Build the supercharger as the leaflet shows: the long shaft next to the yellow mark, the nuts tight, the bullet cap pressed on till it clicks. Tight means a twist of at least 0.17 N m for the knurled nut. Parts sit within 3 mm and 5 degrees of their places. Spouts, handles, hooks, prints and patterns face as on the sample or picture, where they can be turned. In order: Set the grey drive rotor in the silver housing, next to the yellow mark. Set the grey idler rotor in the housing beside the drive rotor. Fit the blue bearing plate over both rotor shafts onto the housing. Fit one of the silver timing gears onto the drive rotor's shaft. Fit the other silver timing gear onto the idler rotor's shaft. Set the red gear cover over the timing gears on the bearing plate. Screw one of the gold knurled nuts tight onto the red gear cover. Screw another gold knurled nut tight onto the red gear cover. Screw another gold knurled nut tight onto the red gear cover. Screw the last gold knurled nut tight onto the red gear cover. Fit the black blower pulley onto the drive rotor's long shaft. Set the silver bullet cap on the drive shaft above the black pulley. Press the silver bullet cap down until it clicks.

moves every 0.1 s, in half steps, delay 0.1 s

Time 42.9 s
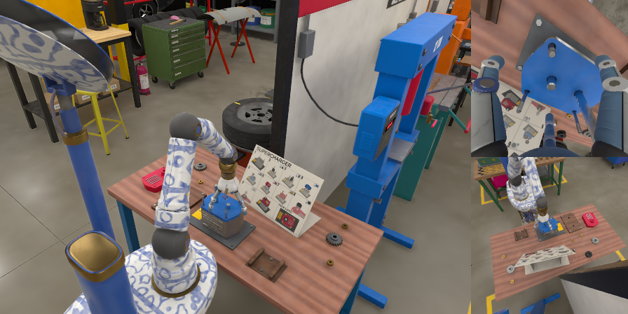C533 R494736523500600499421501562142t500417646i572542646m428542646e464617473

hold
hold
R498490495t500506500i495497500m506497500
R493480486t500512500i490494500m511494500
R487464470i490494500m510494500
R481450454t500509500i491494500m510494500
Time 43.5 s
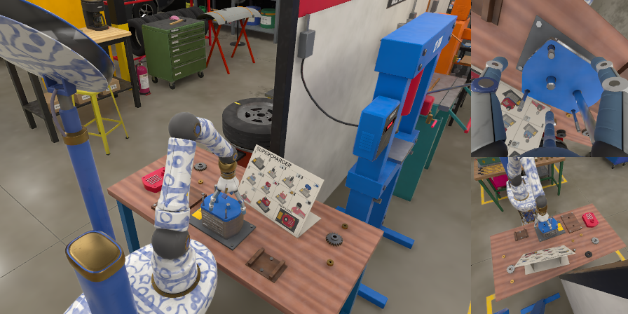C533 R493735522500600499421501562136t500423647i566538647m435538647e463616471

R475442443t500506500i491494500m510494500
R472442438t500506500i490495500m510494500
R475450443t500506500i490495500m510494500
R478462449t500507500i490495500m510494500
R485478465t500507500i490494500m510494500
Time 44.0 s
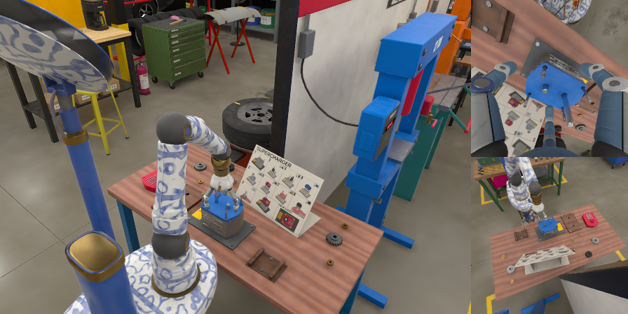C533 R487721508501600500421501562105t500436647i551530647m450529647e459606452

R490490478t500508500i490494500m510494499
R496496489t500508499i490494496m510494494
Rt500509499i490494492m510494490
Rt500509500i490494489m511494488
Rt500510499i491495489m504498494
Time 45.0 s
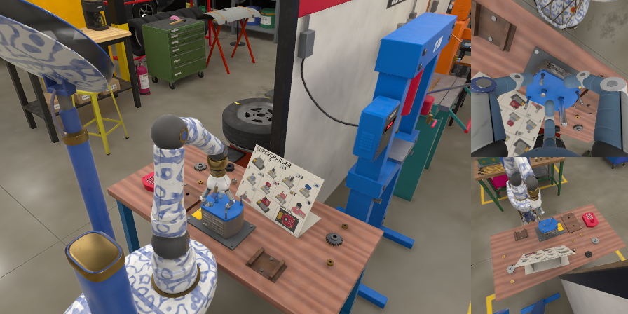C533 R485718502500600499421501562049t500465637i527516633m473516633e458605445

R499500502t500500498i501501501 B519506500
Rt500501498i499499499m502498499 B529510500
Rt500501497i503501501m498501501 B536512500
B540513500
Rm497502501 B539513500
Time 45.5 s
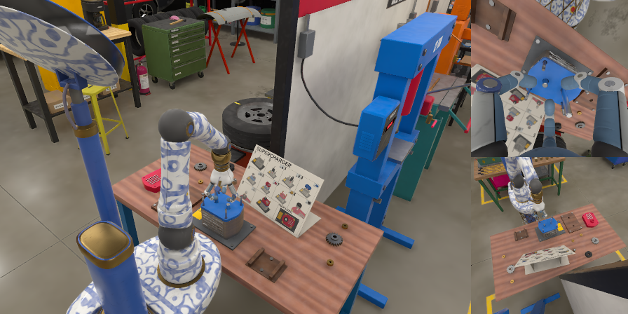C533 R489718513500600499421501562041t500470633i524514631m476514631e461605456

B534512500
B526509500
B517505500
hold
hold
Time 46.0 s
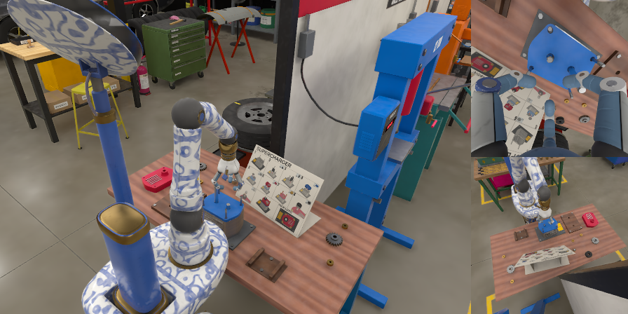C533 R494718530500600499421501562046t500469633i527515633m473516632e467605472

hold
hold
hold
hold
R513498495500504500500
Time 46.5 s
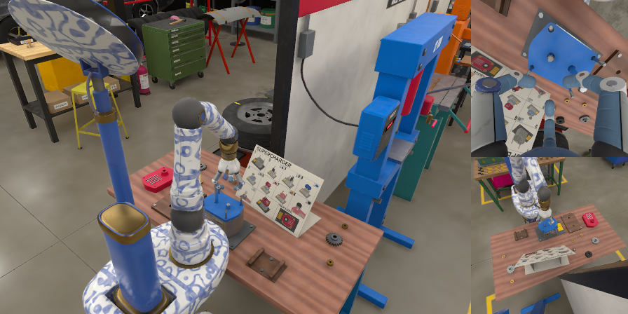C533 R494718529500600499421501562046t500469633i527515633m473516632e467605472

R532500492500506500500
R558506482500508500500
R581514474500508500500
R595522467500508500500
R598528464500508500500
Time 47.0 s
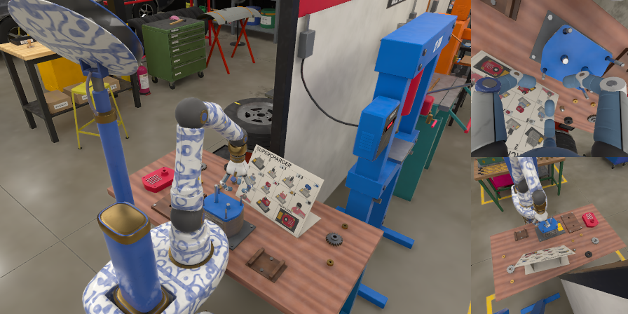C533 R506719526500600499425501566046t500469633i527515633m473516632e470605474

R600530461501508498500
R600528461499508497500
R596530459499508497500
R596532459501508498500
R598532460501508498500
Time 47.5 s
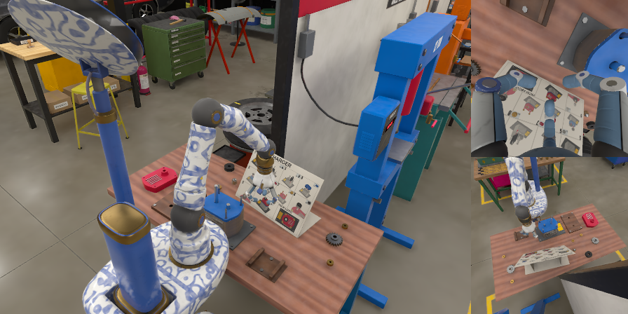C533 R532727517500600499430500571046t500469633i527515633m473516632e481610483

R597532462500508500500
R597534463498508499500e565538526
R595536463499508497500e565542522
R595536463501508498500e568546514
R596536465501508498500
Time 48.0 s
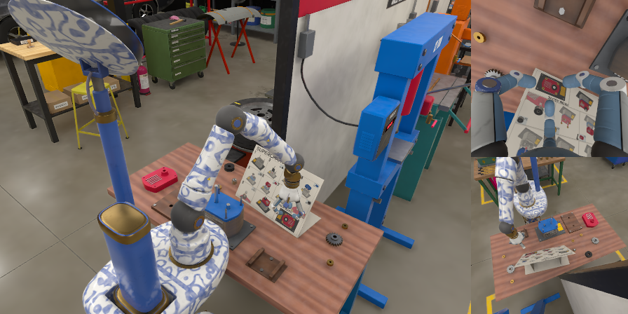C533 R557736507499600499435500576046t500469633i527515633m473516632e499620490

R598538471501508498500
R598540475501508498500
R598542479501508498500
R598542486499508497500
R597546498499508497500
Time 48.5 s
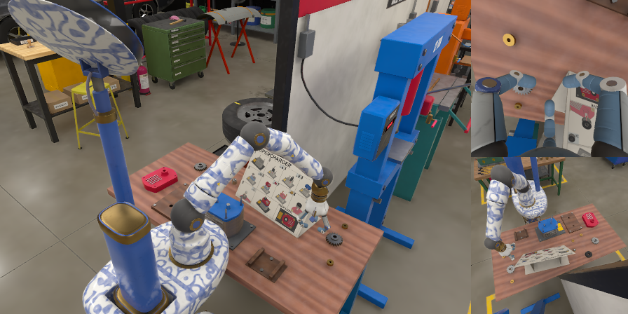C533 R583746500499600499440500580046t500469633i527515633m473516632e519636490

R594548510501508498500
R582546527501508498500
R566542539502508496500
R542532540502508496500
R521520531501506498500
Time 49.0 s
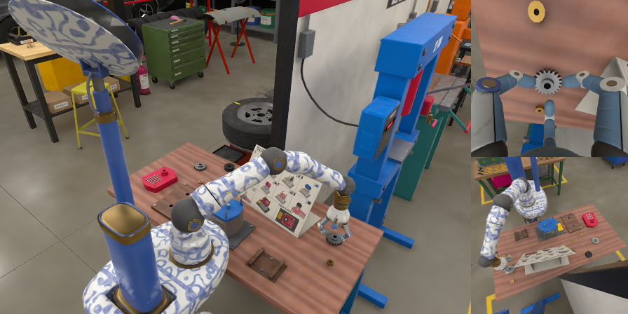C533 R606759503499600499446500584046t500469633i527515633m473516632e534661490

R507508518501504498500
hold
hold
hold
R499512502
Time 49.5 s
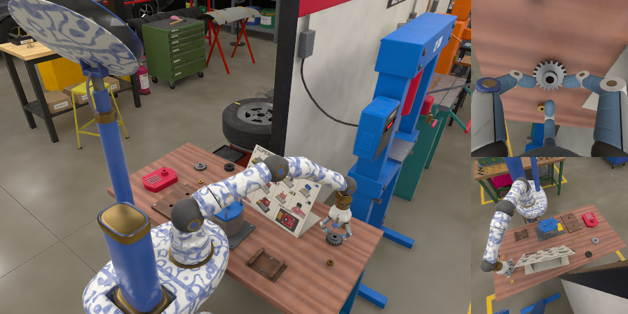C533 R608761507499600499449500586046t500469633i527515633m473516632e536666491

R501524503502500501500
R503536503
R502540505
R500536504
R500526500
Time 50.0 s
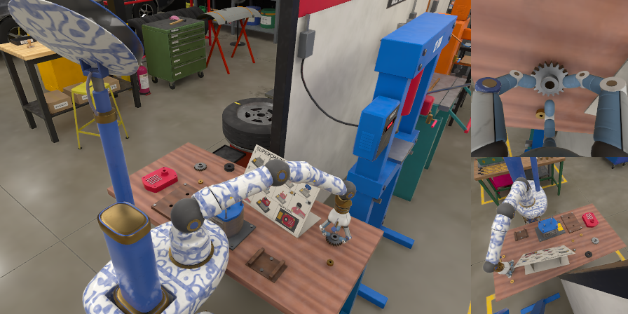C533 R609768508499600500449499586046t500469633i527515633m473516632e537672491

hold
hold
hold
R500500500t500501500i497499500m502499500
Rt500507500i492496500m507496500
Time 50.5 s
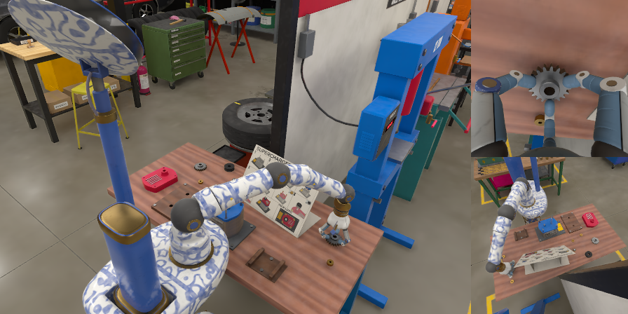C533 R609771508499600500449499586046t500469633i527515633m473516632e538674491

Rt500511500i489494500m510494500
Rt500511500i489494500m510494500
Rt500502500i499499499m502499500
Rt500503497i493496494m507496495
Rt500511491i483490485m516491486
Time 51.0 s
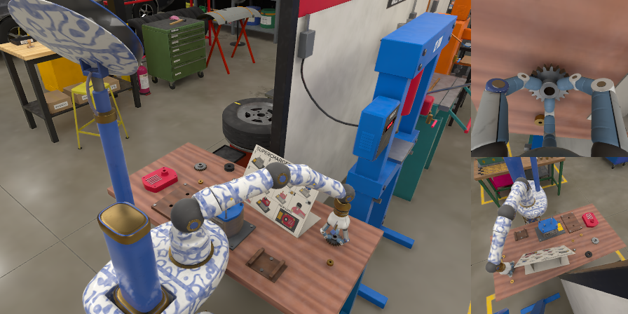C533 R609771508499600500449499586029t500478633i519511633m481511633e538674491

Rt500518487i476486478m524486478
Ri477487480m522487481
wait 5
R499496502
hold
hold
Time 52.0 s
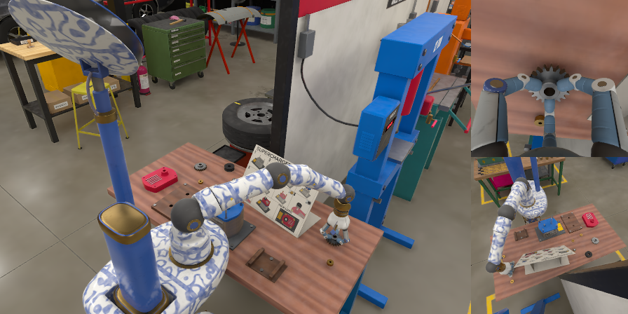C533 R609772508499600500449499586026t500479632i518510631m482510631e538674491

hold
R498486499
R494472498
R482448492e483444510
R470426489e471418511
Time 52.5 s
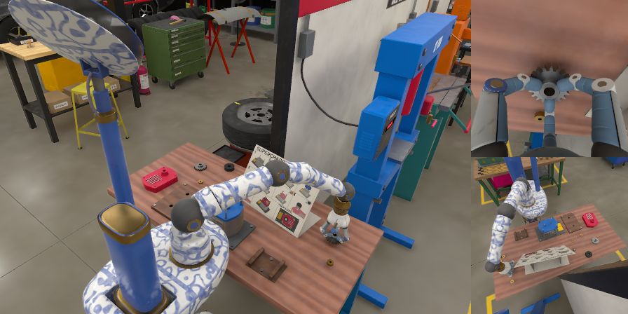C533 R608768508499600500449499586026t500479632i518510631m482510631e537671491

R460412487e463404506
R453408482e457402499
R450406480e452404495
R447406481e449410491
R451416483e450422489
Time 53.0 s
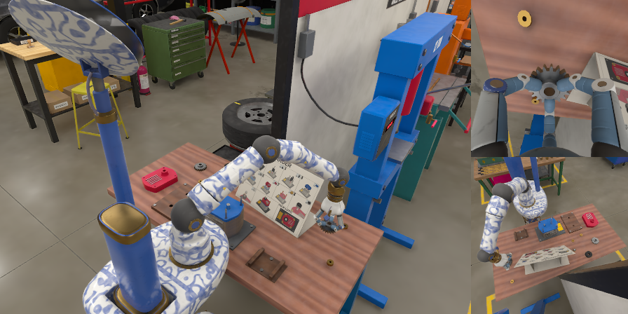C533 R597746504500600501449499586026t500479632i518510631m482510631e527647492

R454428485501500503500e455438489
R466452488e466458492
R477474492e480476496
Re492490499
R496496498t500517487i477486481m522487482
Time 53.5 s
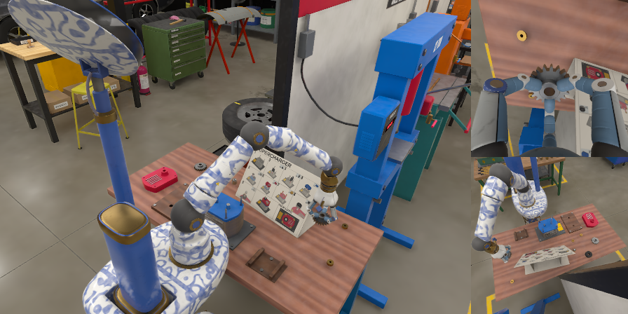C533 R588733501499600501449499586026t500479632i518510631m482510631e517633489

hold
hold
hold
B500504500
B499510500
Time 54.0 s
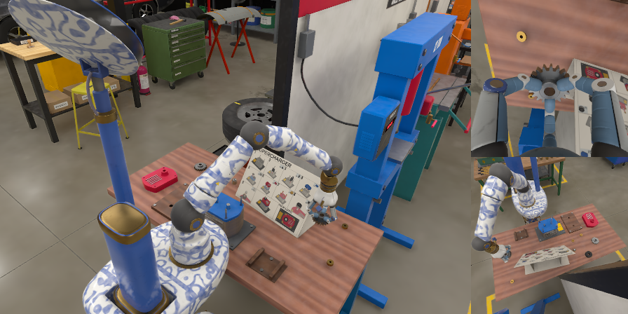C533 R587733501499600501449498586026t500479632i518510632m483511631e517632489

B498518500
B498525500
B498531500
B498537500
B497543500
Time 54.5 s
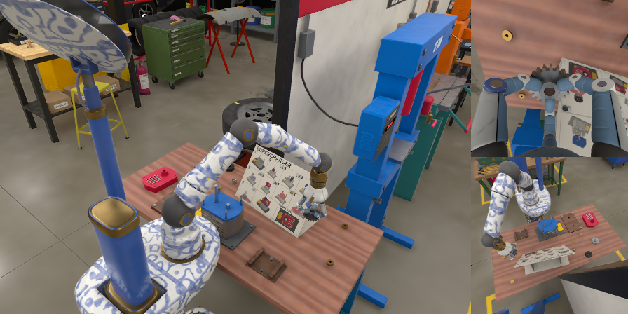C533 R577733507499600501449498586026t500479632i518510632m483511631e508632495

B496548500
B496551500
B496554500
B496556499
B496557500
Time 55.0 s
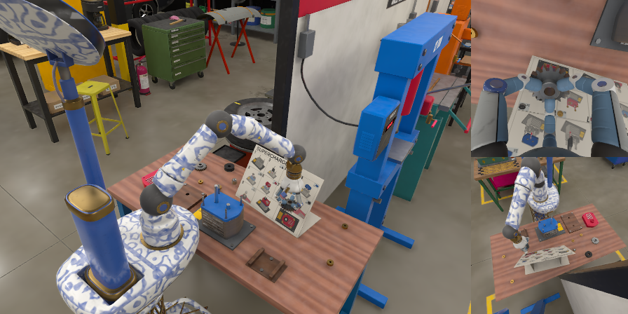C533 R555733522499600501449498586026t500479632i518510632m483511631e487632509

B496558500
B496557500
B496554499
B496551500
B496548500
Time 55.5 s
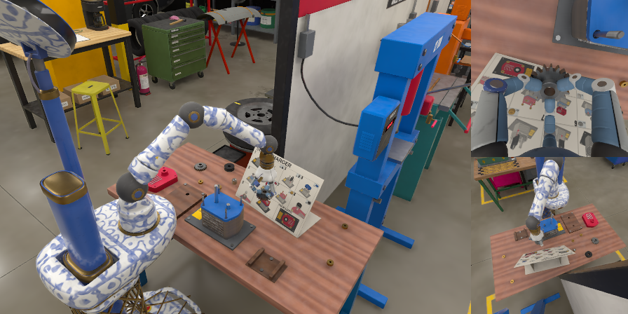C533 R531733538499600501449499586026t500479632i518510632m483511631e462632525

B496544500
B497538500
B498531500
B498525500
B499518500
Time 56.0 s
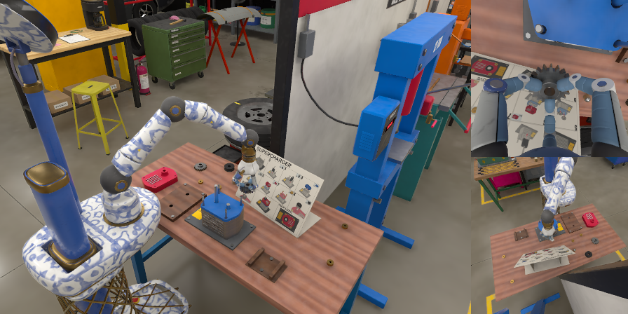C533 R514733550499600501449499586026t500479632i518510632m483511631e444632537

B499511500
hold
hold
hold
hold
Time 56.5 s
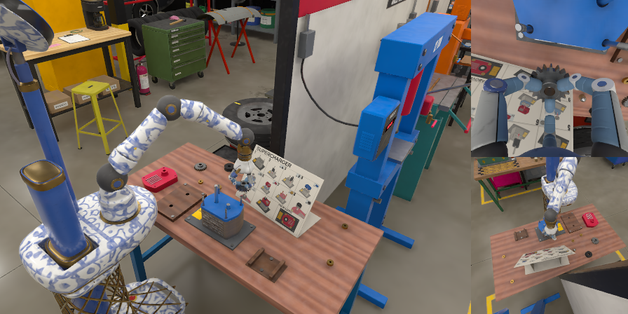C533 R510733551499600501449498586026t500479632i518510632m483511631e440632540

hold
hold
R498480499
R496460498500502500500
R488430493500504500500
R477410488
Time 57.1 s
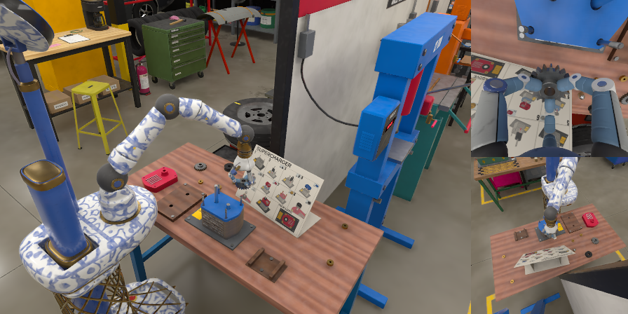C533 R510727551499600501450498587026t500479632i518510632m483511631e438631540

R457408479500504500500t500517486i477487482m521486482
R439422469
R422448459
R410472452497502501500
R408496451497504501500
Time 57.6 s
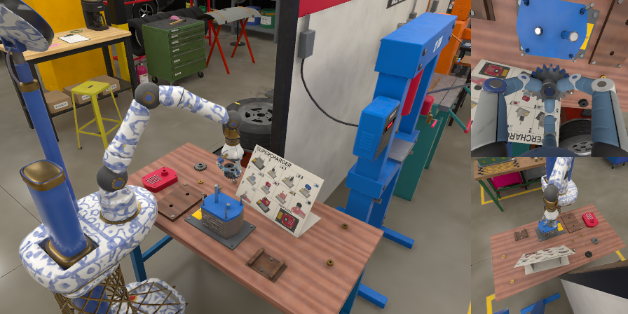C533 R496709543499600501452499588026t500479632i518510632m482510631e424616532

R416514457499504502500
R441522470
R469520482499502502500
R488512493
R494502498
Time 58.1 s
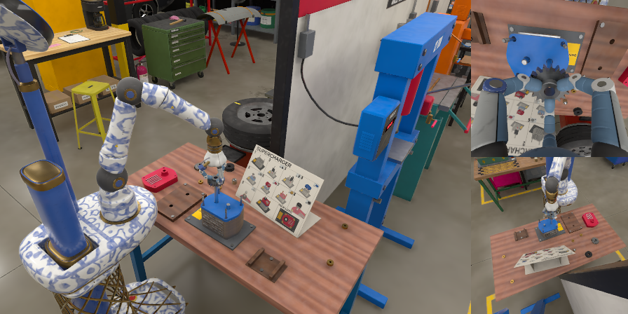C533 R480713535499600500455499589026t500479631i518510632m482510631e411609523

hold
hold
R503508499497502501500
R503518499
R503522499497502501500e511508520
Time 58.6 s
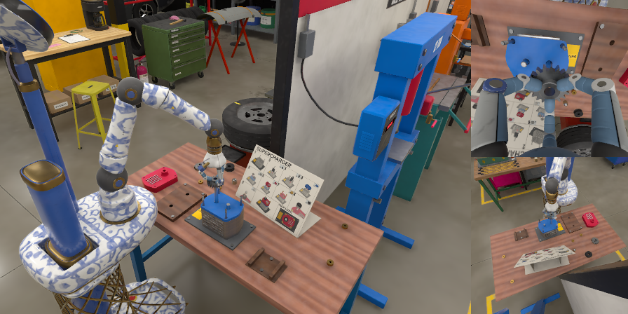C533 R480714535499600499455500590026t500479631i518510632m482510631e412609524

R500520500
R499524502
R500534500
R498546499
R498558499
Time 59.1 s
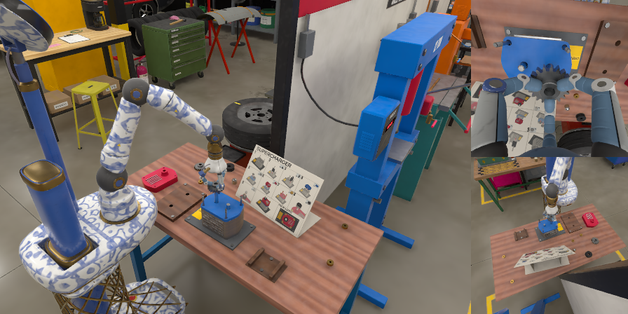C533 R480722535498600499456501590026t500479631i518510632m482510631e415611528

R498562499
R498560499
R498550499
R498540499
R498530499
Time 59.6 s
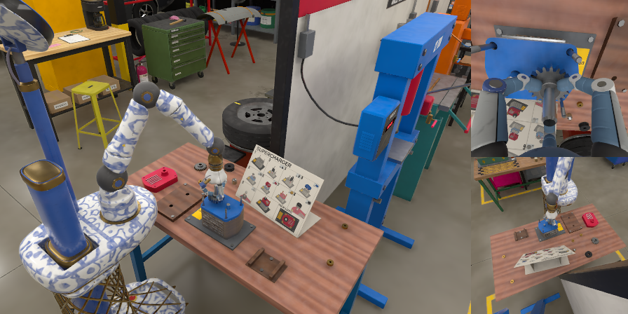C533 R480735535498600498456501590026t500479631i518510632m482510631e422616532

R500526500
R498522499
R498518499
hold
hold
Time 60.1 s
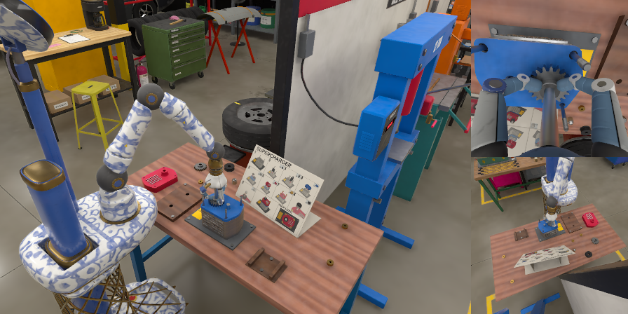C533 R480740535499600499456501590026t500479631i518510631m482510631e426618533

R500506500t500514492i482490488m517490488
R498502499t500505497i493496497m506496497
R498500499t500499500i500500501m500500501
Ri501501500m499501500
Rt500498500i502501500m499501500
Rt500498500m498501500
Rt500494500i505503500m495503500
R500500500i506503500m494504500
Rt500497501i505503501m494504501
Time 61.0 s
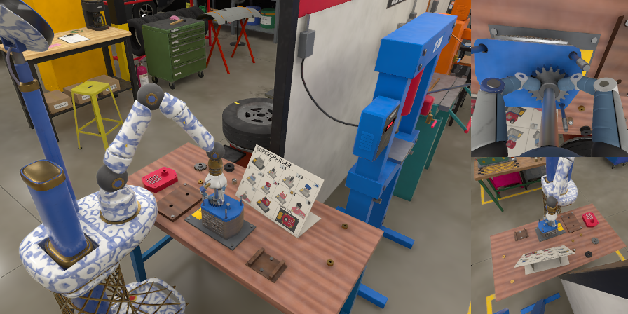C533 R480740535498600499456501590032t500475631i520512632m480512631e425618533

Rm495503501
R500502500m496502502
hold
hold
Rm498501502
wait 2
R502486501m498501503
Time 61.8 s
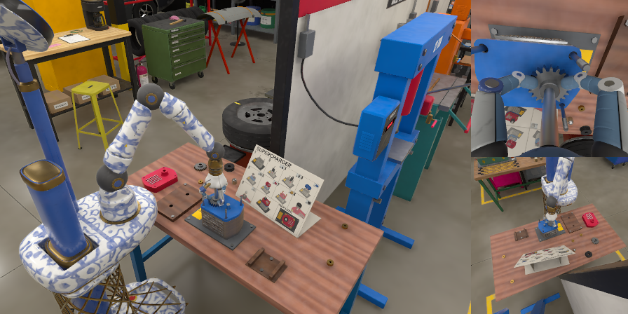C533 R480740535498600499456500590041t500472632i524514632m474515632e425618533

R502464501i502501501
R500432500i500500501m501499500
R498410499i499500500m503498499
R499410502500502500500
R500426504500504500500t500497500i502501499m499501499
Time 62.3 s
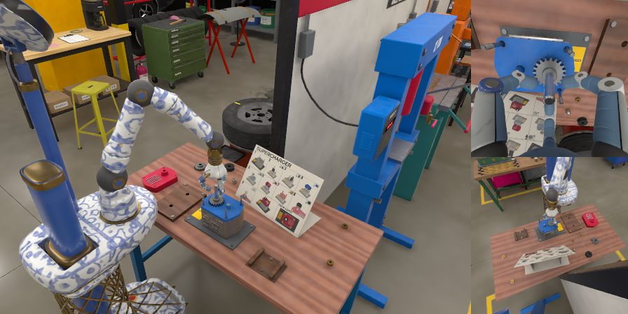C533 R480725535499600499456501590042t500472632i525515633m474515633e418613529

R501446522499508502500
R501462544499510502500i502501500
R497482573500512500500e492506529
R494498595500512500500
R492512610500512500500
